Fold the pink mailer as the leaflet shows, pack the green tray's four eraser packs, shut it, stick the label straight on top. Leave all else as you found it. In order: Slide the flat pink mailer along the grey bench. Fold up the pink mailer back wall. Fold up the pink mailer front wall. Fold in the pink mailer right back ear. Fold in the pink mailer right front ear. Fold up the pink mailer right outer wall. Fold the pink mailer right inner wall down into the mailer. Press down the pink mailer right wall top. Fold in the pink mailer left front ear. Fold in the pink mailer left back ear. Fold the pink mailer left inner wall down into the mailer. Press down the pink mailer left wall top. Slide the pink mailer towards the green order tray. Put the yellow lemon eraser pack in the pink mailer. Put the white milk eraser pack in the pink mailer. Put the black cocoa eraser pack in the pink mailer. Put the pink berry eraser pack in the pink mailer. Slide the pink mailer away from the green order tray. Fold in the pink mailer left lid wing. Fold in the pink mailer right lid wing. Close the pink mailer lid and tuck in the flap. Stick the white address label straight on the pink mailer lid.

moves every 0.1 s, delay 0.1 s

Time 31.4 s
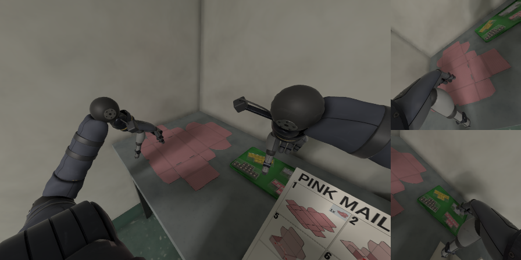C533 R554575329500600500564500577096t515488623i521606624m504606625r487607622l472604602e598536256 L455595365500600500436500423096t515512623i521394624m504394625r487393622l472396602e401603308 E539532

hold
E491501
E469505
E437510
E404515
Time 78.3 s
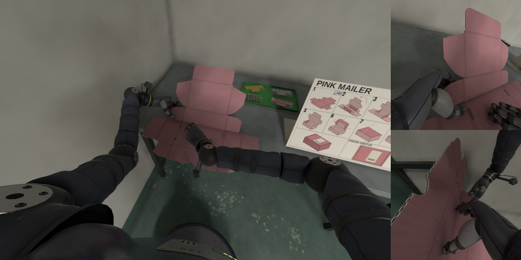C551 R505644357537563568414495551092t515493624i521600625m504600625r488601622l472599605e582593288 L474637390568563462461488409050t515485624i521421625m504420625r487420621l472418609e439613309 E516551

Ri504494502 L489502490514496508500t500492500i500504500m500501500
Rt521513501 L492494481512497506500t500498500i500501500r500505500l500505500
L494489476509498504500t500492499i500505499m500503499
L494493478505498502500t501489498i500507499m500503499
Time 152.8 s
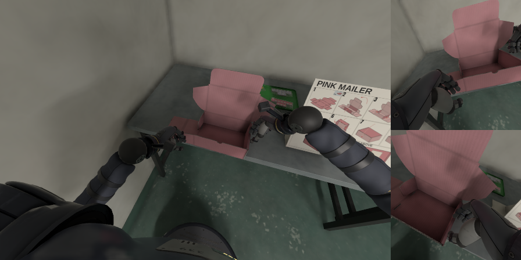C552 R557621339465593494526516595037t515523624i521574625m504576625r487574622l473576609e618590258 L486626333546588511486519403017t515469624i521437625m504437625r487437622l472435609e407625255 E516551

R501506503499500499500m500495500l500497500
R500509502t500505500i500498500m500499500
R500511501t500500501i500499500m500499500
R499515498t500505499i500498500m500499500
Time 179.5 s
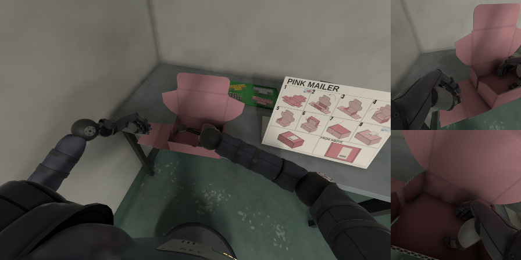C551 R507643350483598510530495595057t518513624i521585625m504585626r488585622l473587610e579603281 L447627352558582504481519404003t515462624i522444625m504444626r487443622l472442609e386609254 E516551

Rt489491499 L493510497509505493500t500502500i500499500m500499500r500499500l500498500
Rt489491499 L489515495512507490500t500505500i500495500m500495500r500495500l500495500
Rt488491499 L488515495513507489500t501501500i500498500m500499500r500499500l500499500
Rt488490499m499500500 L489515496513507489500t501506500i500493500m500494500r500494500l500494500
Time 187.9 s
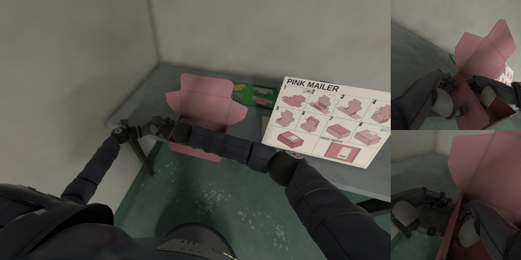C551 R479641357469594512532498595047t513516624i517578625m504578625r488578622l473580609e559593292 L471636359594526476473510404052t514487625i520419625m504420626r487419622l472417609e405622271 E516551

Li503503501
Rt506500500i508498500
Rt504501500i507499501
Rt503506500i505498501m500499500 L512502494i503504501
Rt502510500i504495501m500498500
R487502499t502510499i504495500 Li504504501
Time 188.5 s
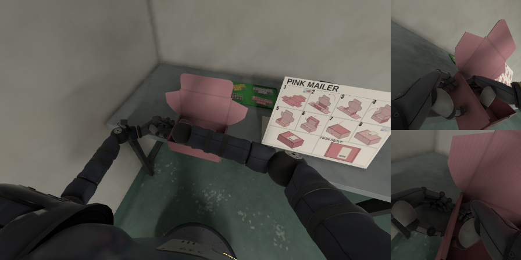C551 R479641357469594513533498595047t513516624i517578625m504578625r488578622l473580609e559593292 L471636359594525476473510404052t515487625i520419625m504420626r487419622l472417609e405622270 E516551

Rt503507499m500498500
Rt502501500 Li503505501
Rt502497501i505497501
R490498498t502496501i505498501m500501500 L511500494500505501500
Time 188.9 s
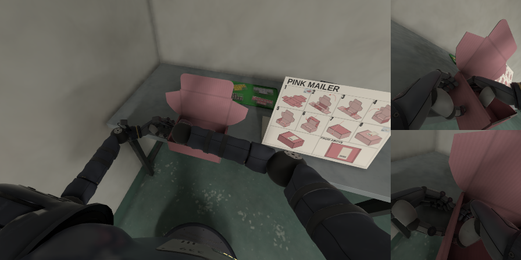C552 R479642357469594512533498595038t513523623i516577624m504576625r488578622l473580609e559593292 L471636359594525476473510404052t515487625i521420626m504420626r487419622l472417609e405622270 E516551

R500496495499496501500t502496501i505499501 L501498497501505506500i502504500
R513492492499496499500t502496500 L490496500502506513500t500499500i501503500m500501500r500501500l500501500
R525489489499497497500e528494500 L487492501502504517500i499501500
R534487485499498496500t500496500i501501500m500501500e535492499 L489488501502502518500r500502500l500502500
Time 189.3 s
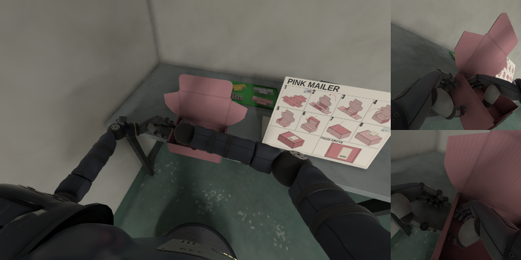C552 R482640354470595510530499595042t515519624i521576625m503577625r488578622l473580609e562593291 L468635359589537473468508406049t515486625i523424626m504421626r487420622l472418609e401619272 E516551

R539482483499499496500e539490497 L497486497502502518500t500498500i499499500e471472509
R542477483499500497500e540488495 L503484495502502518500t500499500m500501500
R543475485499500497500i500501500 L505483495501501519500t500498500l500501500
R542477486498500497500 L506484494501501519500t500499500i499501500r500501500l500501500
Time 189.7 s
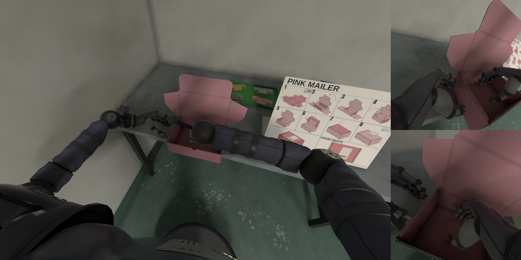C552 R499632347475596509529498596046t514516624i521577625m503578625r488578622l473580609e578589290 L467630358575560472464501407048t515485625i522423626m504422626r487421622l472419609e389607276 E516551

R542478487499500496500 L507484494502501518500t500495499i499503499m500502499
R542478486499500496500e536484488 L508485494502501517500t500499500i500502500m500501500r500502500l500502500
R543481485499499497500e538484484 L509486493501501518500t500495500i500503500m500502500
R544485485499500497500e538487480 L509486493501501518500t500501500i500499500m499500500r500502500
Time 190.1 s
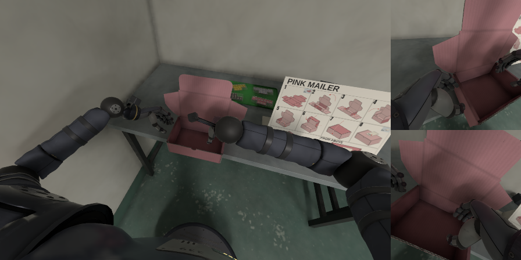C552 R517622341479598508529498596046t514516624i521577625m503578625r488578622l473580609e594583286 L469624355556578473464493407043t515482624i521425625m504423625r487423622l472421609e383596282 E516551

R545489485498500497500e536488477 L510486493502501518500t500499500i500499500m500502500
R545491485498500497500e535488474 L510487493502500517500t500501500i500499500m500501500
R545492485e535488470 L506492496501500511500
R545493485499500498500 L503497498500500506500
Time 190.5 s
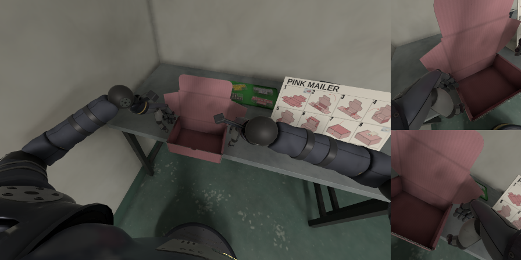C552 R536618334483598506528499596046t514516624i521577625m503578625r488578622l473580609e610578276 L472619352534590474466486407042t515482624i521424626m504425625r487424622l472422609e386592291 E516551

R546493484499500497500 L501499499
R545494484498500497500
R545494484498500497500
R546494484499500497500e524484459
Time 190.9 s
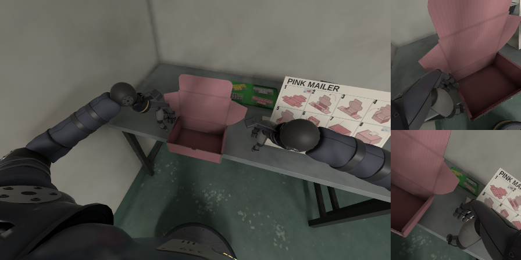C552 R556615328487599505529499596046t514516624i521577625m503578625r488578622l473580609e623573261 L472619352531591474467485407042t515482624i521425626m504425625r487424622l472422609e387592294 E516551

R546494484499500497500e522481458
R542495485499500498500
R526497491
R509499497
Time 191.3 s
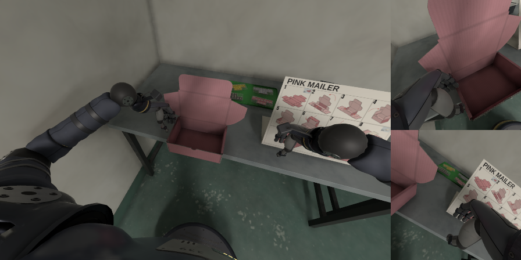C552 R575612321490599504529499596046t514516624i521577625m503578625r488578622l473580609e633566243 L472619352531591474466485407042t515482624i521425626m504425625r487424622l472422609e387592294 E516551

hold
hold
hold
hold
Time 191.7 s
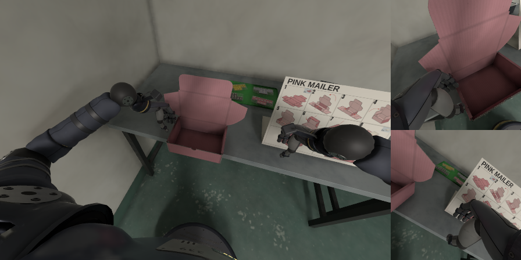C552 R576612321490599503528500596046t514516624i521577625m503578625r488578622l473580609e634566240 L472619352531591474466485407042t515482624i521425626m504425625r487424622l472422609e387592293 E516551

hold
hold
hold
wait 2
L501503500501500502500t500497500i500502500m500501500r500503500l500503500
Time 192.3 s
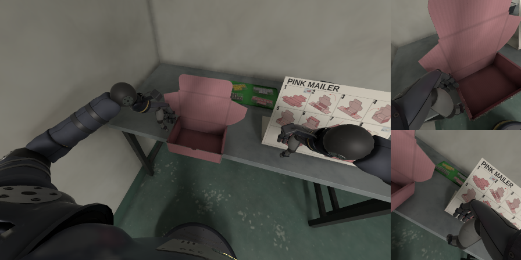C552 R576612321490599503528500596046t514516624i521577625m503578625r488578622l473580609e633566240 L472619352531591474466485407042t515482624i521425626m504425625r487424622l472422609e387592294 E516551

L502507501501499504500t500490498i500506499m500503499r500505500l500506500
L503509501500499505500t500495500i500505500m500505500l500504500
L502511501500499505500t500491498i500505499m500503499r500503500l500503500
L501512501500499503500t500501501i500501500m500502500
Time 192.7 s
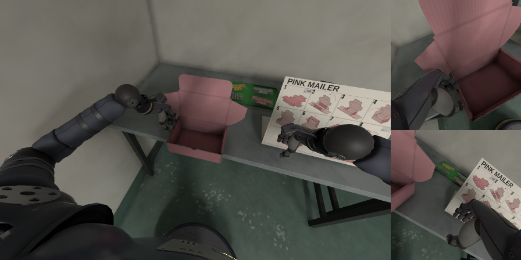C552 R576612321490599503528500596046t514516624i521577625m503578625r488578622l473580609e633566240 L473622352526593475468484407031t515475624i521430625m504428625r487429622l472426609e389593295 E516551

L500513500t500497500i500502500
L499515499t500494499i500503500m500502500
L499519498t501490498i500503500m500503500
L499519497t500505501i500495502m500501501
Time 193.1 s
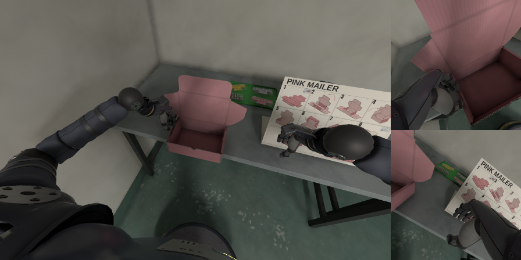C551 R575612321490599504528499596046t514516624i521577625m503578625r488578622l473580609e633566241 L473624354526594478469486406023t515470623i522435624m504430625r487430622l472427609e390595295 E516551

Li499493503m500499501
Li499490504
Li499489503
R500500502 Li499488503
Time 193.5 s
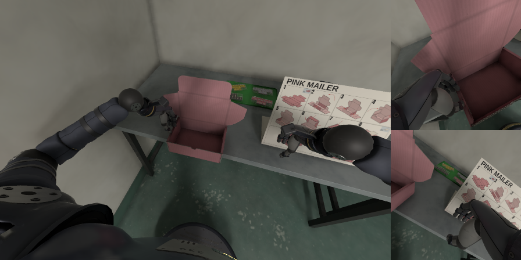C551 R575612321490599504528499596046t514516624i521577625m503578625r488578622l473580609e633566241 L474625355527594479469487406028t515476624i522436624m504430625r487430622l472427609e390595295 E516551

Li498487503m500499500
Li498486504
Li498485504
Li498484504
Li498483503
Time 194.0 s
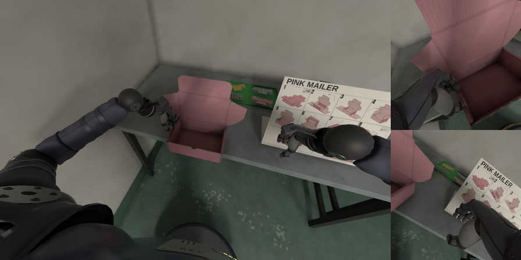C551 R576612321490599504528499596046t514516624i521577625m503578625r488578622l473580609e633566241 L474624355527594479469488406030t515477625i521435624m504429625r487430622l472427609e390595295 E516551

Li499482503
L497517497
L496508500i499481503
L495497502496500503500i499480503
L499488499500499504500i499481502m500501500
L507483489504499506500i499490500
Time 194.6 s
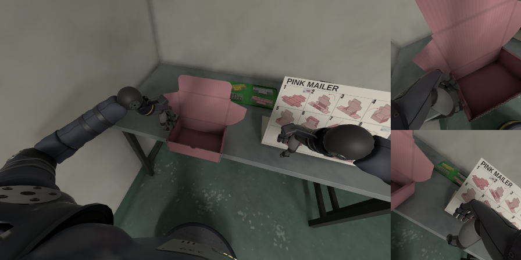C551 R576612321490599504528499596046t514516624i521577625m503578625r488578622l473580609e633566241 L473623354525594477469485406035t515477625i520424627m504429625r487430622l472427609e389594296 E516551

L520487470508499510500i501508499
L529497457510499512500i501514498
L531504453512499513500i501513498
L528504459512499512500
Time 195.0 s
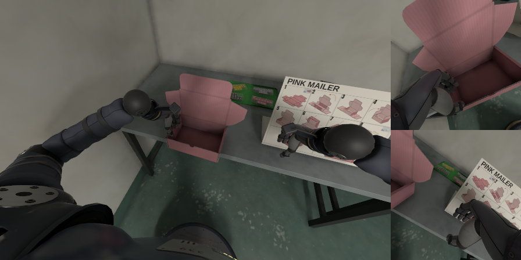C551 R576612321490599503528499596046t514516624i521577625m503578625r488578622l473580609e633566241 L479619343513598487472491404035t515477625i521423627m504430625r487430622l472427609e394596299 E516551

L517502475507499508500
L506501491502500503500i500501500
L500501499i500501500
hold
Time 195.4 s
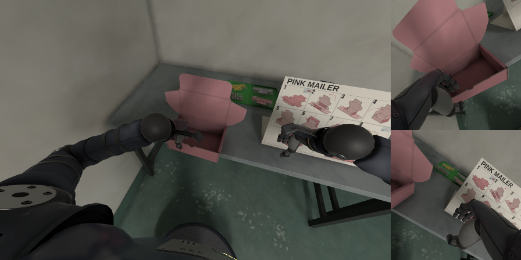C552 R576612321490599503528500596046t514516624i521577625m503578625r488578622l473580609e633566240 L486620332501600499474499403032t515477625i521429626m504430625r487430622l472427609e404603303 E516551

hold
hold
hold
L500501501
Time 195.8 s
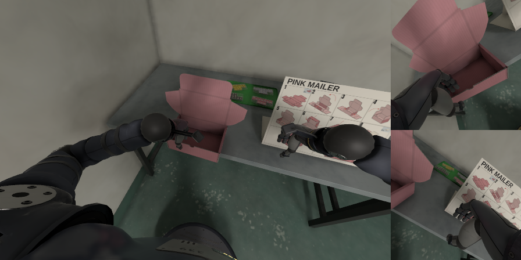C552 R576612321490599503528500596046t514516624i521577625m503578625r488578622l473580609e633566240 L487620332502600498474499404032t515477625i521430626m504430625r487430622l472427609e404603303 E516551

hold
hold
hold
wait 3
L499510503501503501500
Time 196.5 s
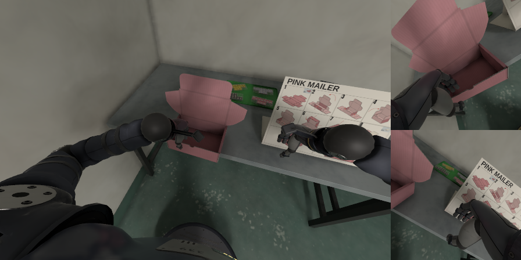C552 R576612321490599503528500596046t514516624i521577625m503578625r488578622l473580609e633566240 L487620332502600498474499404032t515477625i521430626m504430625r487430622l472427609e404603303 E516551

L498519506501505501500
L498522506501505501500
L499519505501503500500
L500516502
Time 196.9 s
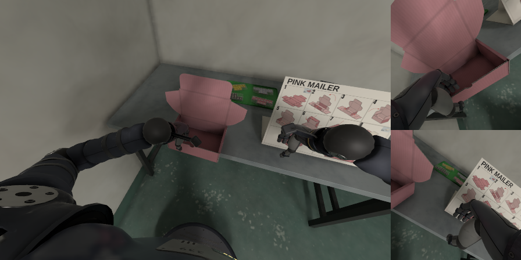C552 R576612321490599503528500596046t514516624i521577625m503578625r488578622l473580609e633566240 L486626334500600499468499405032t515477625i521430626m504430625r487430622l472427609e401603300 E516551

L500513500501501500500
L500508500
hold
hold
